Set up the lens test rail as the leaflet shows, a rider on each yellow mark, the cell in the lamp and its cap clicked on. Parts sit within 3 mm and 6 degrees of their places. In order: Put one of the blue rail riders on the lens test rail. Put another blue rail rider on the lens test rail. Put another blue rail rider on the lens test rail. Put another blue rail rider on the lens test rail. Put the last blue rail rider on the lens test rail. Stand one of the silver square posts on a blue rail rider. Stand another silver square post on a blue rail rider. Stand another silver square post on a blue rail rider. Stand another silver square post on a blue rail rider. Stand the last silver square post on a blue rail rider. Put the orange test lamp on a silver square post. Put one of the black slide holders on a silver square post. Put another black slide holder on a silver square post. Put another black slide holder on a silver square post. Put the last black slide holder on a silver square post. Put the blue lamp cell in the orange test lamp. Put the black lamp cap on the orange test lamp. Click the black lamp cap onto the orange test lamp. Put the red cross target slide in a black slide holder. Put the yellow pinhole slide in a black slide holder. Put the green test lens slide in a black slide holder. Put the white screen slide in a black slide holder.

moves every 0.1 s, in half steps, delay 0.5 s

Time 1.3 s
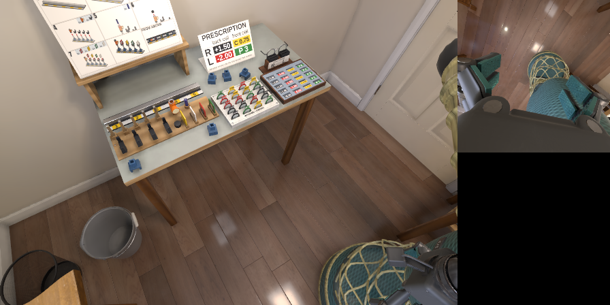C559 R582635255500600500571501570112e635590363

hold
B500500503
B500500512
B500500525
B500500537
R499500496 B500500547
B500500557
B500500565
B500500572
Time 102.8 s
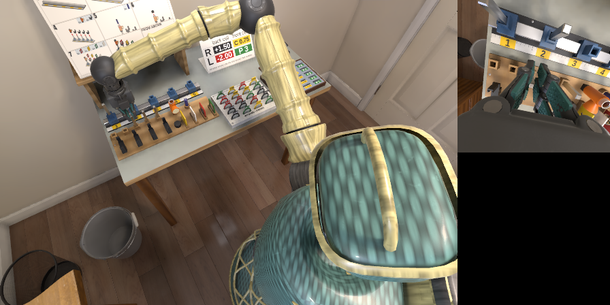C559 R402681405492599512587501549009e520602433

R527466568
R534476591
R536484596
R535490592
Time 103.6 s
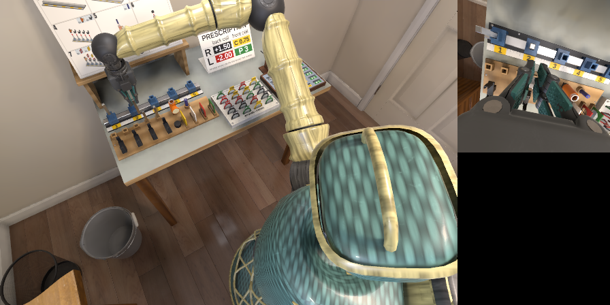C559 R407669418492599511587502549009e529602437

R501498504
R500498500
hold
hold
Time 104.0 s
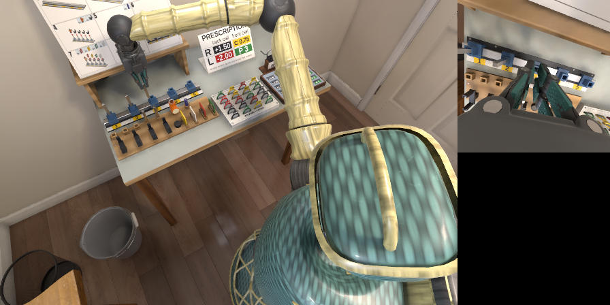C559 R414667436492599511587502549009e538607442

hold
hold
hold
hold
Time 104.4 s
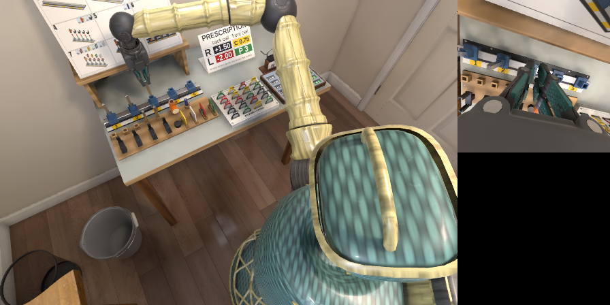C559 R414667438492599512587501549009e539607442

R499500496
hold
R500498498
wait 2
R501506498498500500500
R501514498
R502518500
R500520500
R500524498
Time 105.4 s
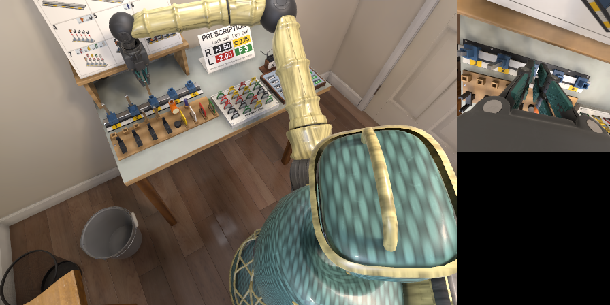C559 R414667438492599512587501549009e539607442

R500526498
R500522498
R500512498
R500504498
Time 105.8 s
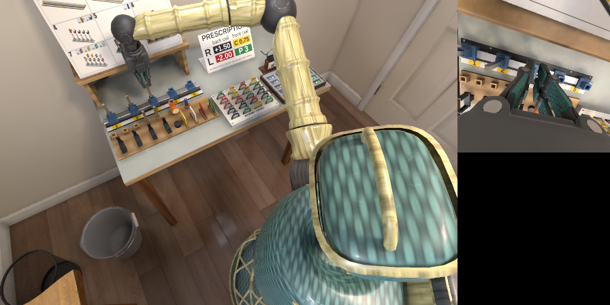C559 R414669438492599511587502549009e539608443

hold
hold
R500500498500500500513
hold
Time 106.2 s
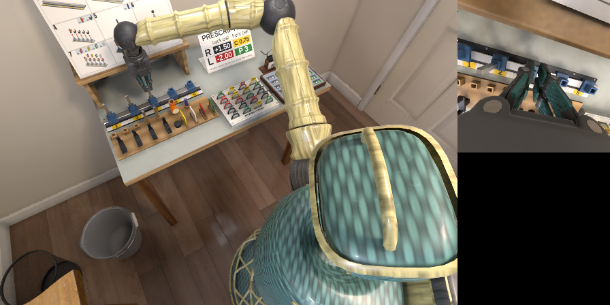C559 R414675438492599511587502549009e539610444

hold
hold
hold
hold
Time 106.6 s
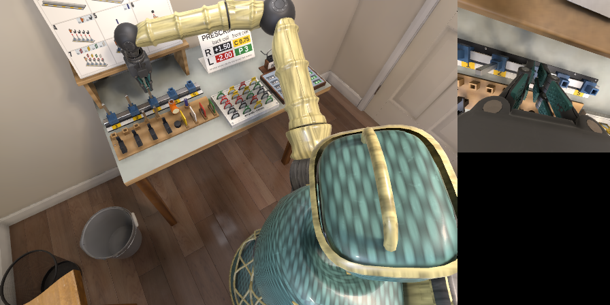C559 R414675438492599511587502549009e539610444

hold
hold
hold
hold
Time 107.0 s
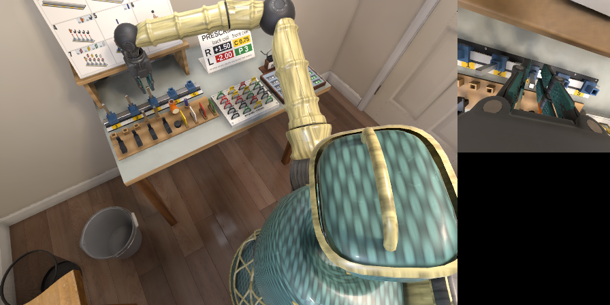C559 R414676438492599511587502549022e538610444

hold
hold
R501488498
R501476498
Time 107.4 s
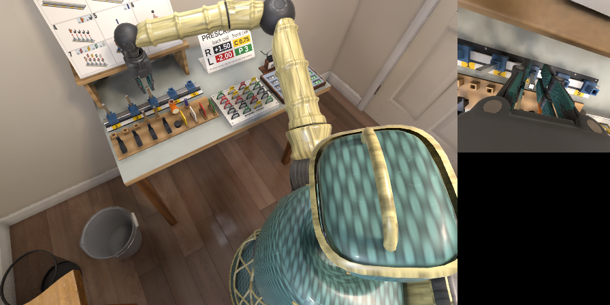C559 R414676438492599511587502549022e538610444

R500472498
R499474496
R497472478
R497470455500500500503
R495482427
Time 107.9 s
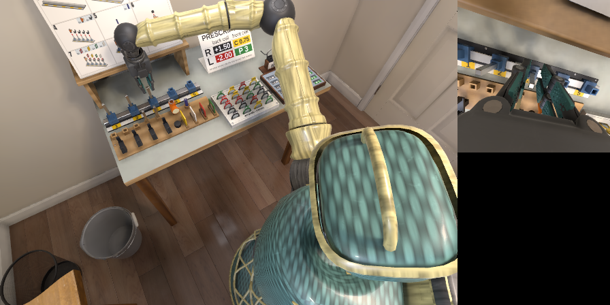C559 R414675438492599511587502549022e539610444

R495498411
R493514411
R493520421500500498500
R495520446
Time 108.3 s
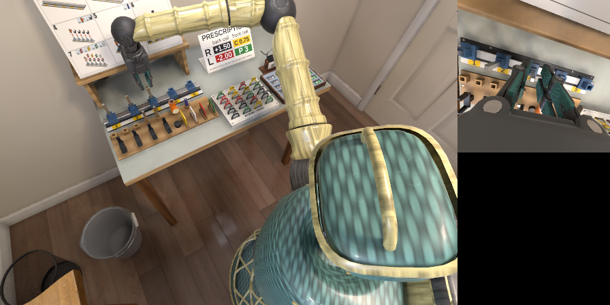C559 R414669436492599511587502549022e539608443

R499516469
R502510489
hold
hold
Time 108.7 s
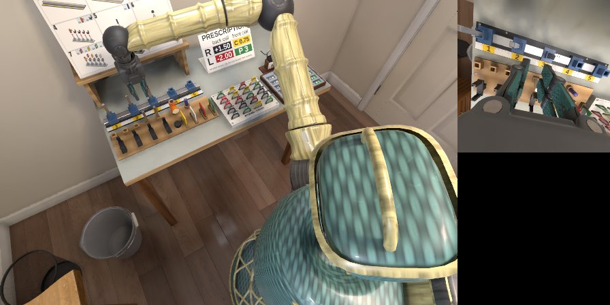C559 R413668419492599511587502549025e535603439

hold
R500500498
hold
hold
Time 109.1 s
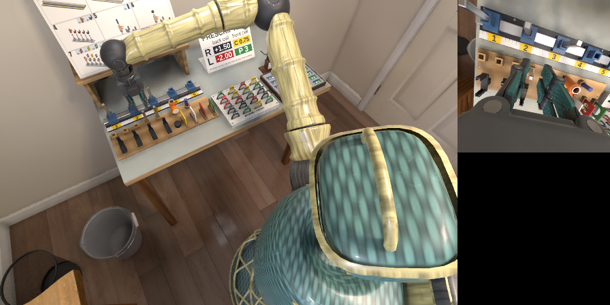C559 R413672411492599511587501549025e532602438

hold
R500510498502500501500
R500522498
R500536498
R500540500
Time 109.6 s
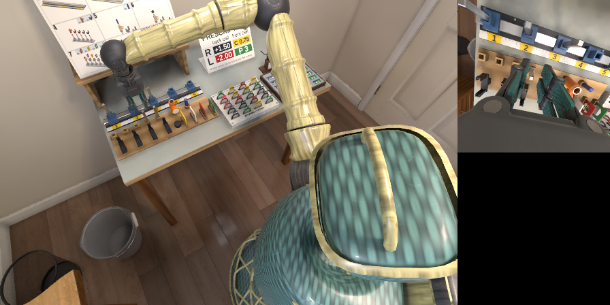C559 R412672411492599511587501549025e532602438

R500530500
R500514498
hold
hold
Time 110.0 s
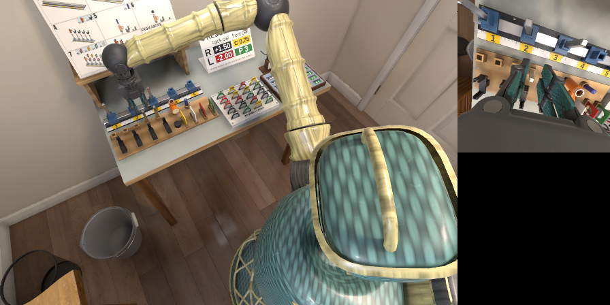C559 R412675411492599512587501549025e532603438

R500500500500500500475
hold
hold
hold
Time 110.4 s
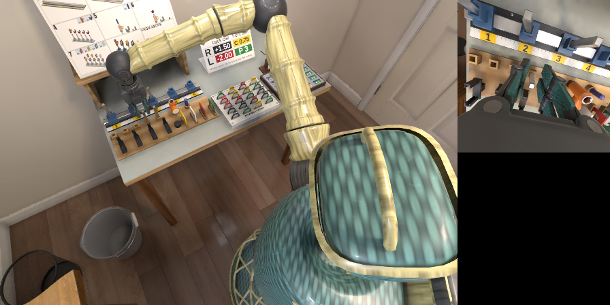C559 R412681411492599512587501549025e531605439

hold
hold
R500486498
R500474498
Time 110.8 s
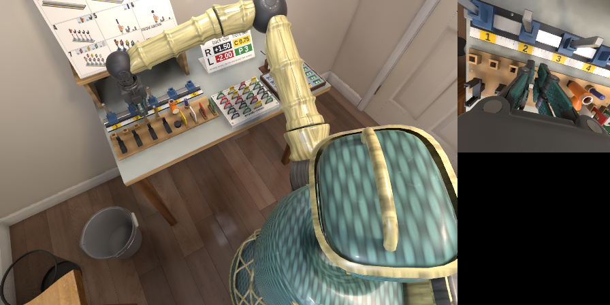C559 R412681411492599512587501549009e531605439

R501460498
R503452503
R518456531
R535468559
R545480578
R549486585
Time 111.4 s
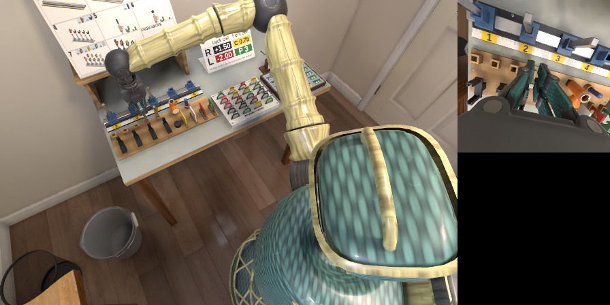C559 R412679411492599512587501549009e531604439

R549490585
R551492584
R548492581
R543494574
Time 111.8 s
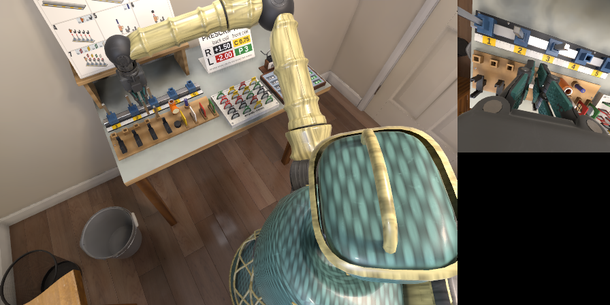C559 R416670417492599512587502549009e537604440

R531496552
R518496531
R507496513
hold
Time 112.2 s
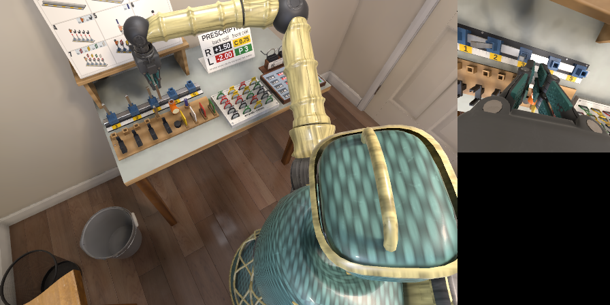C559 R427668436491599511587502549009e551611447

hold
hold
hold
R500506500
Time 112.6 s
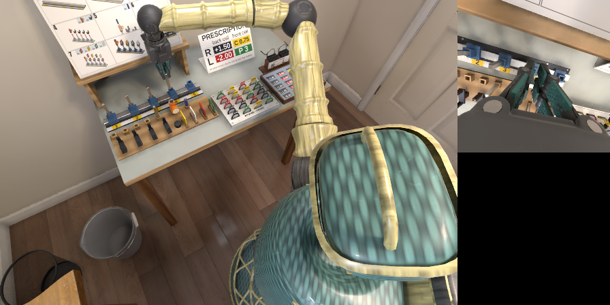C559 R434667448491599512587502549009e559617449

R500514500
R500518500
R500520498
R500524498
R500526498
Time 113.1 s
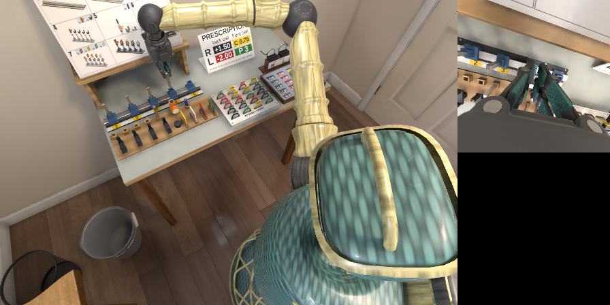C559 R434667449492599512587501549009e559617449

R500520500
R500512500500498500500
hold
hold
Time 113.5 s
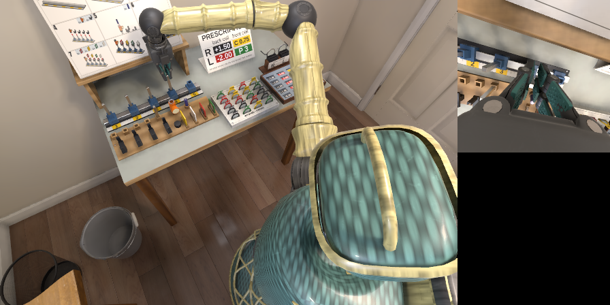C559 R434671449492599512587501549009e559618450

R501500498500500500513
hold
R500500498
hold
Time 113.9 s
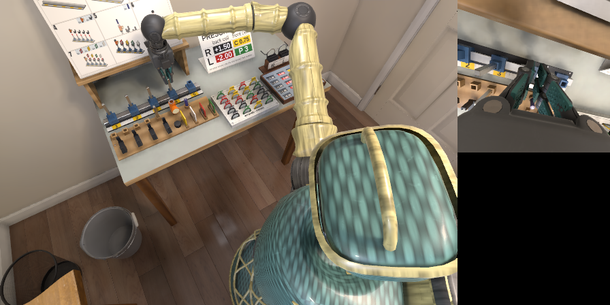C559 R434675449492599512587501550009e559620451

R500498498
hold
hold
hold
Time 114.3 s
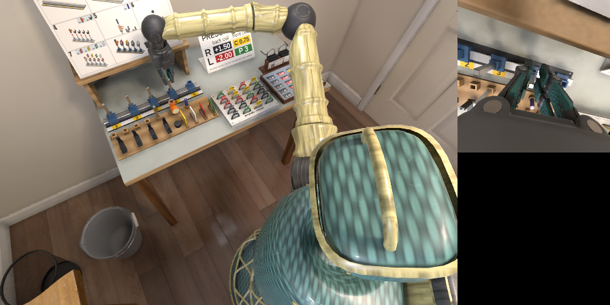C559 R434676449492599512587501550021e559620451

hold
hold
hold
hold
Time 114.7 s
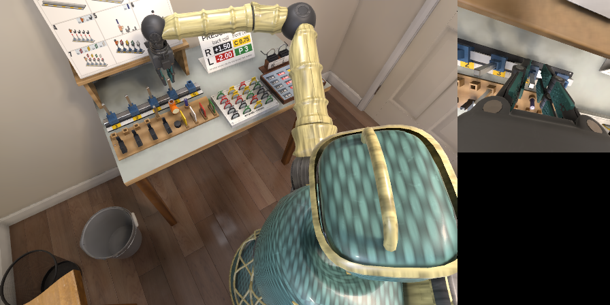C559 R434675449492599512587501550022e559620451

hold
R500486498
R500476498
R501472498
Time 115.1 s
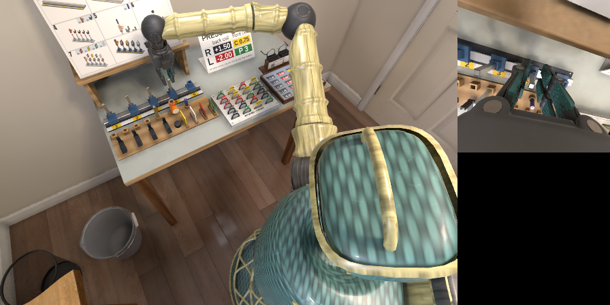C559 R434675449492599512587501550022e559620451

R499476496
R493474481
R487472462500500500503
R479478437
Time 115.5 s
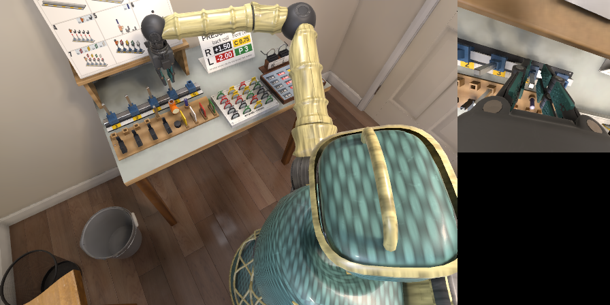C559 R434675449492599512587501550022e559620451

R473492420
R469504413
R469510415
R473516420
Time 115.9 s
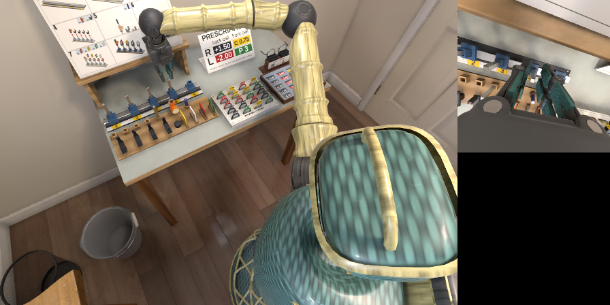C559 R433669448492599512587501550022e558617450

R477518431
R485518454
R492514475
R498508490
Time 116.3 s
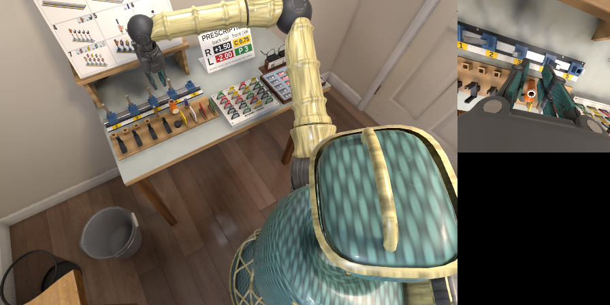C559 R428667432492599512587501550025e551611446

hold
hold
hold
hold
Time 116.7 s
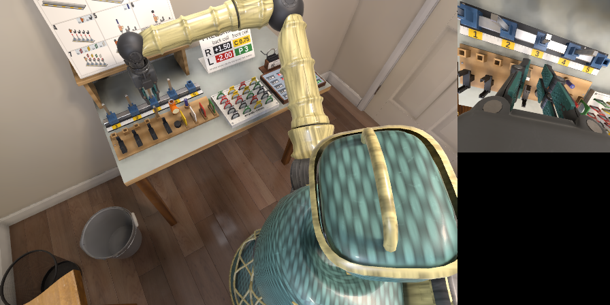C559 R423671418492599512587501550025e544606443

R500510498500502500500
R498522499
R498536499
R500540498
R502530500
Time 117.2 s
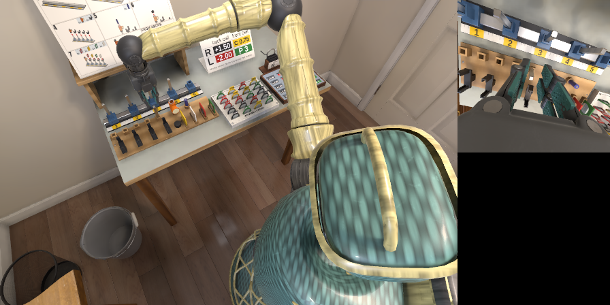C559 R423672417492599512587501550025e543606443

R500512500
hold
R500500498
R501500498500500500475
